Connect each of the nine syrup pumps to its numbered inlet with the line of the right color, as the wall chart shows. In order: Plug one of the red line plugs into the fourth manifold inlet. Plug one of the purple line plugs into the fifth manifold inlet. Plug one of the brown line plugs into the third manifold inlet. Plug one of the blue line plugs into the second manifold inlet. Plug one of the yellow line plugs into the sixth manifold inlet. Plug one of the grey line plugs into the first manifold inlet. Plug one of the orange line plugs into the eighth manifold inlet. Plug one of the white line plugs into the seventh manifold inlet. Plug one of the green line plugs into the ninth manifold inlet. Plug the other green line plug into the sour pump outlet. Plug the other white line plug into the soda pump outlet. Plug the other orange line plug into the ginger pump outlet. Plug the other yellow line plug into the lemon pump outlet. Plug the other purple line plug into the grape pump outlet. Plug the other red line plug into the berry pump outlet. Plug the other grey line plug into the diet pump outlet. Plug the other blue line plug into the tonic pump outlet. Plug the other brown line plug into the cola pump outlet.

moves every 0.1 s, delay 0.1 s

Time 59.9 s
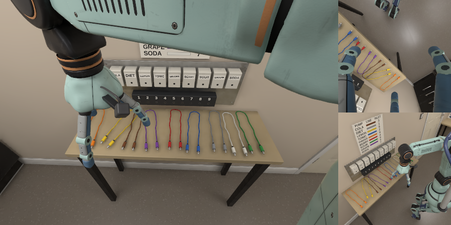C543 R465571309499600500404499472142t500418647i571541647m429541647e539513262

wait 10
B501502499
B502506495
B504511489
B506516484
B508521480
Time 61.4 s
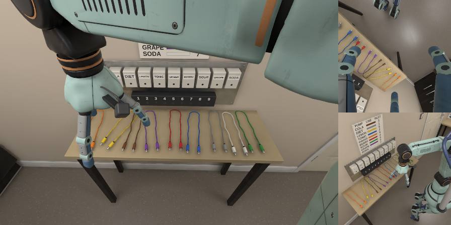C543 R465571309499600500404499472142t500418647i571541647m429541647e539513262

B510526476
B511530473
B513533469
B513534468
B514535467
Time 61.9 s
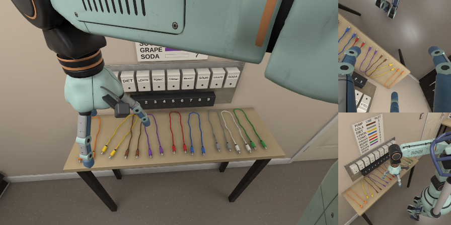C543 R465571309499600500404499472142t500418647i571541647m429541647e539513262

B514536467
B514535467
B513533469
B512530471
B510527474
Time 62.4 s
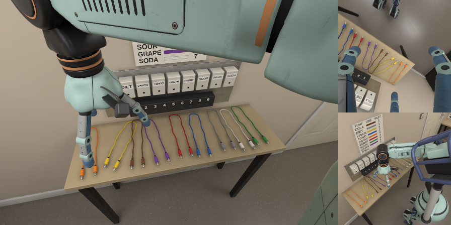C543 R465571309499600500404499472142t500418647i571541647m429541647e539513262

B508523478
B507519482
B505514487
B503509492
hold
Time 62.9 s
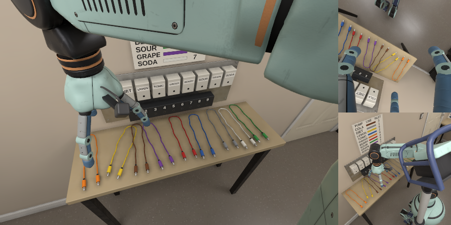C543 R465571309499600500404499472142t500418647i571541647m429541647e540513262

hold
hold
hold
hold
R502502502500506500500t500507500i494497500m506497500
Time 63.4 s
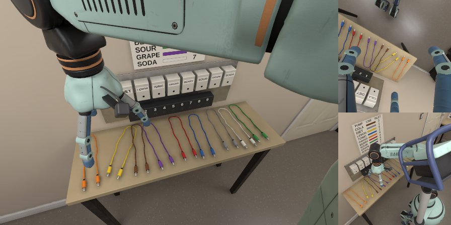C543 R465571309499600500404499472142t500418647i571541647m429541647e539513262

R505504504500512500500t500512500i490494500m510494500
R508506506500518500500t500511500i490494500m510494500
R510508507500522500500t500509499i491495499m509495499
R511509508500523500500t500506500i491495500m509495500
R512509508500524500500t500505500i490495500m510495500
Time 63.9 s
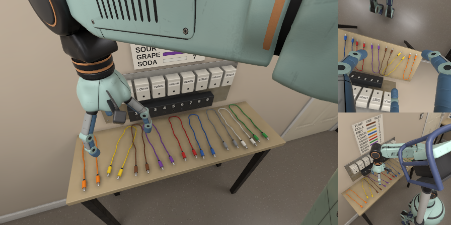C543 R470574313499600500400499506115t500433647i556533647m444533647e541512261

R512510509500523500500t500505500i490494500m510494500
R512511510500523500500t500507500i490494500m510494500
R513512510500524499500t500508500i490494500m510494500
R514512510500524499500t500508500i490494499m510494499
R514512510500523500500t500508500i490494495m510494495
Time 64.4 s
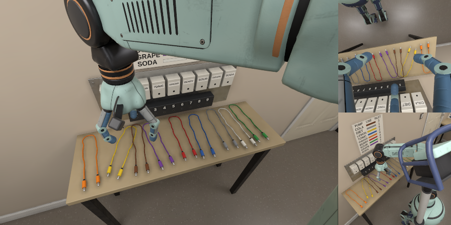C543 R477580318500600500413500549086t500444647i541524647m459524647e543512261

R514513510500524500500t500508500i490494491m510494491
R514513510501524500500t500509500i489493487m511493487
R514514511501524500500t500511495i490494490m510494490
R514514511500523500500t500512492i491495495m509495495
R514515511500523499500t500512488i492496498m508496498
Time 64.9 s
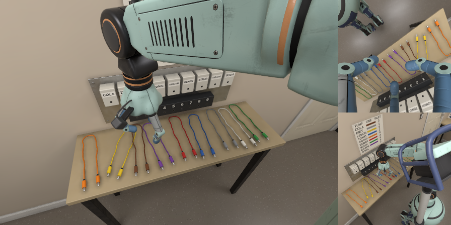C543 R484588324499600500443499582050t500460642i525514633m475514633e543512260

R514516510500524499500t500513490i495497500m505497500
R514516511500524500500t500510494i497498500m503498500
R515516511500523500500t500507498
R515516511501524500500t500505499
R514517511501524499500t500504500
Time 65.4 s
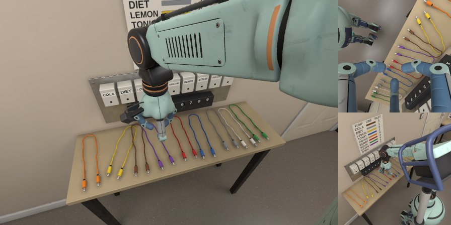C543 R492597330499600500485500599032t500474633i520511633m480511633e543512262

R514518511500523499500t500499500i493496496m507496496
R514519511500523500500t500502500i499500500m501500500
R515519511500524500500
R515519510500524500500i503502502m497502502
R514520510501523499500
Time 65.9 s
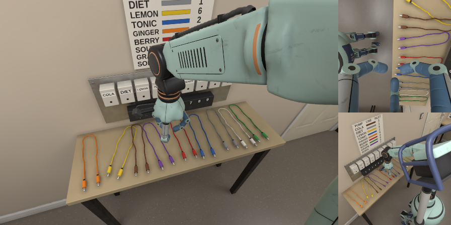C543 R501607336499600499530501595028t500477633i519511632m481511632e541513266

R514521511501523499500
R514523511500524500500
R514524511500523500500
R514525510501523499500
R514527510501524499500
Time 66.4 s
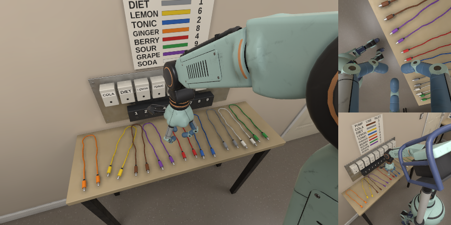C543 R508620342500600499569500573029t500478633i519511633m481511633e539515272

R514529510501524500500
R513533510500523500500
R512537510500522500500
R510540508501517500500
R508540506501512500500
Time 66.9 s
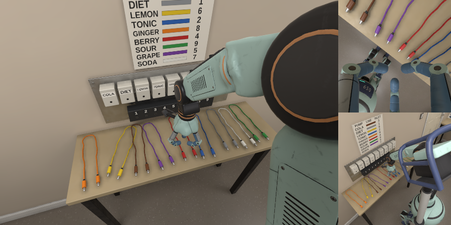C543 R515639347500600500592501539029t500478633i519511633m481511633e537520284

R505533503
R503524502
R501512500
hold
hold
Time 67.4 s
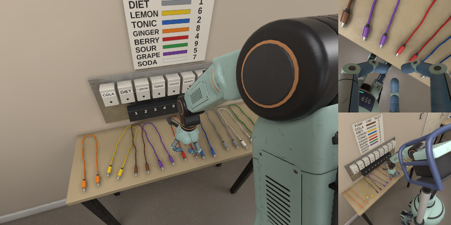C543 R517650348500600500594500535029t500478633i519511633m481511633e535524291

R500500500500501500500
hold
hold
R500502509
R499506519500499499500
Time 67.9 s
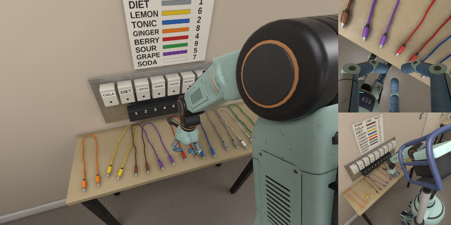C543 R517650350500600500594500534029t500478633i519511633m481511633e535525292

R499513525499499499500
R500520526499499500500
R501527520
R500532513500499500500
R499535507
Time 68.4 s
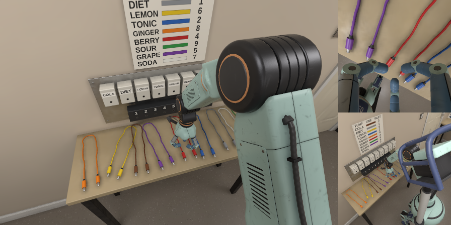C543 R517662361500600498593500536029t500478633i519511633m481511633e532535305

R500535503
R500528501
R500519500
R500511500
hold
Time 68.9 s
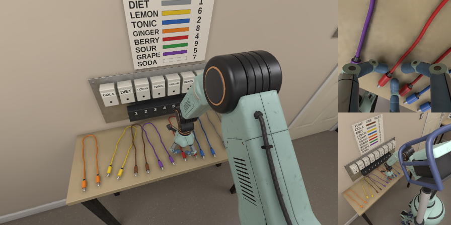C543 R517676362500600498593500536029t500478633i519511633m481511633e530543313

hold
hold
R500501499
R500502499
R500503500
R500503500
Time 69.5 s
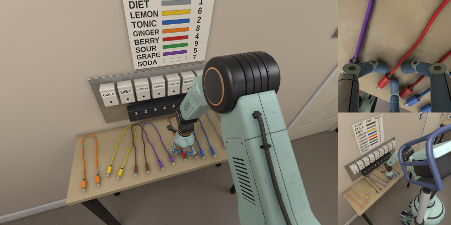C543 R517676361500600499593500536029t500478633i519511633m481511633e530543313

R500500500
Rt500499500
Ri501500500
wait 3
Rt500505500i497498501m504497500
Ri496498500
R500500499t500505500m505497500
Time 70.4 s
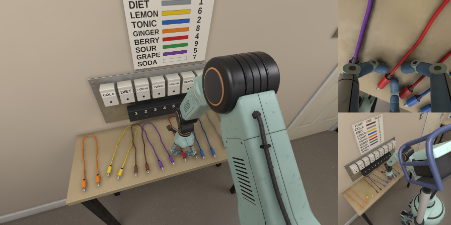C543 R517676362500600499593500536024t500480632i518510633m483509633e530543313

Rt500504500i496498500m505498500
R500500500t500503500i496498500m505498499
Rt500503500i496498500m505497499
Rt500498500i496498500m500499500
Rt500498500i496498500m499500500
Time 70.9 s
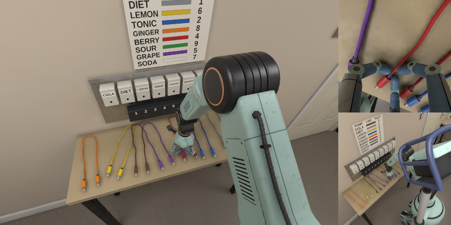C543 R517676361500600499593500536013t500484633i512507632m489507632e530543313

Ri496497500
Ri496497500
Ri496497500
Ri496498500
Ri496498500
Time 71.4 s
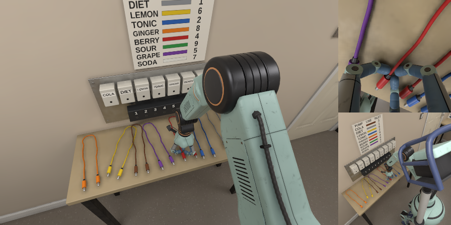C543 R517676361500600499593500536011t500482633i507504633m487507633e530543313

Ri495498500
Ri495497500
Ri495497500
Rt500509496i492495493m509495494
Rt500516490i484490482m519489485
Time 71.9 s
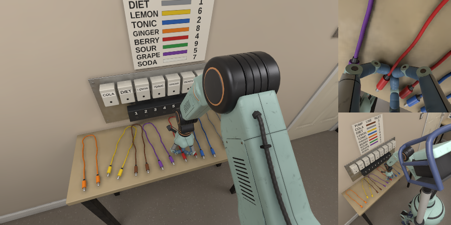C543 R517676361500600499593500536006t500483633i501501633m488507632e530543313

R500500500t500522484i478487471m524486476
R500496500t500519486i479487475m521488480
R500492500t500515491i483490483m517490486
R500483500t500511494i487492489m512493491
R500475500t500509495i489493491m510494493
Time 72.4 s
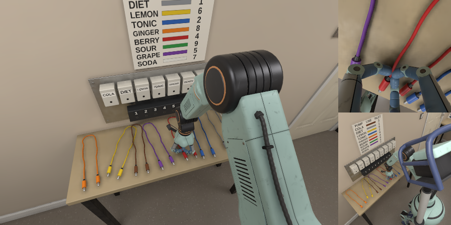C543 R517672361500600499593500536002t500486632i501502632m492505631e531540311

R501481500t500510494i488492489m511493491
Rt500511493i487492488m512493491
R500499500t500512493m512492490
Ri486491487m513492490
Rt500512492i485491486m513492489
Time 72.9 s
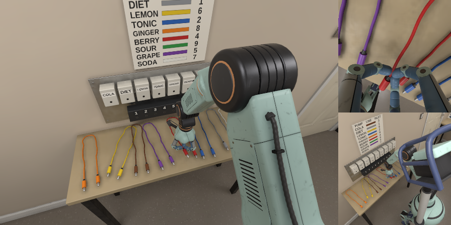C543 R517667361500600499593500536002t500486632i502502632m492505631e532538308

Rt500513492m514491489
Ri484490485m514491488
Rt500513491i484490484m515491487
Rt500514491
Ri483489483m516490486
Rt500515490
Ri482489482m517490485
Rt500515489i482488481
R500499500i481488481m518489484
R500486497500499500500t500516489i481488480
R500469494500498500500i480488479m518489483
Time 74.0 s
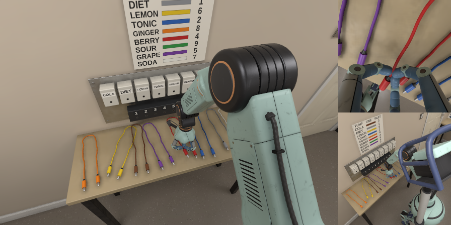C543 R517667361500600498593500536001t500486632i502502632m492505631e532536306

R500453490500491500500t500517488m519488482
R500441488500482500500t500518487i479487477m520488481
R500436487499475500500t500519485i477486473m522487477
R500437487497472500500t500520484i476485472m523486476
R500437488495468500500
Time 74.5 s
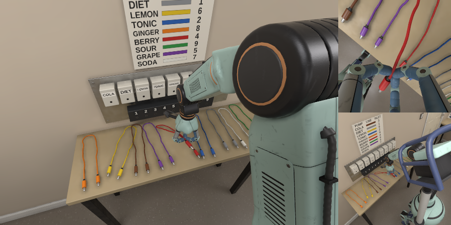C543 R517638355501600499579500561001t500487632i501502632m492505631e537522287

R499437488494465500500
R499442489494465500500
R500443489494465501500
R500445490494465502500
R500447490494465502500
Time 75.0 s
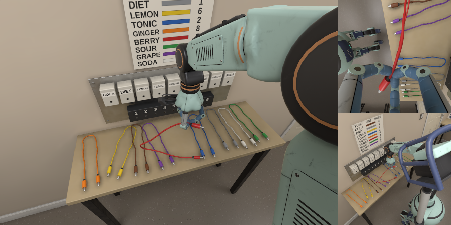C543 R517605349503600492526507596001t500487632i501502632m492505631e541516274

R499449491495465502500
R500449490496465503500
R500449490497465504500
R500450490498465505500
R500450490500465505500
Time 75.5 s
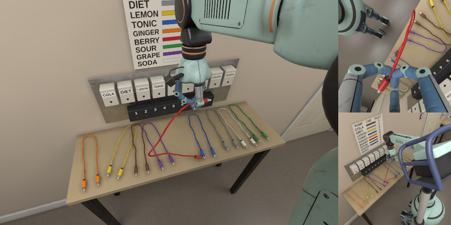C543 R516577343504599489461512591001t500487632i500502632m492505631e543514267

R500449490502465504500
R500448489504465504500
R500447489506466504500
R499447487508466504500
R498450486508465503500
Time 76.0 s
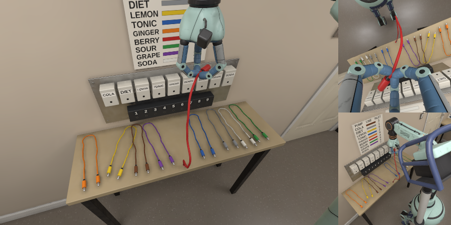C543 R516548337501600499413502548000t500487632i500501632m491505631e545512259

R496488490501466501500t500520484
R493533497494467498500
R491559503491470497500
R492565503491474498500
R493566503495482499500
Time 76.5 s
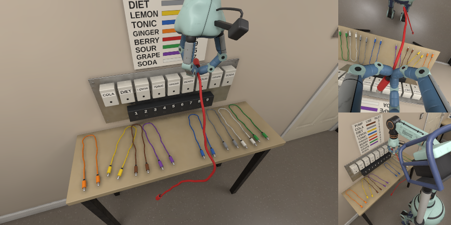C543 R513557334502600495401502489000t500487633i500501632m491504631e545512259

R494563504499491500500
R493563507500496500500
R492564511501499501500
R492563516504500502500
R492559519506500502500
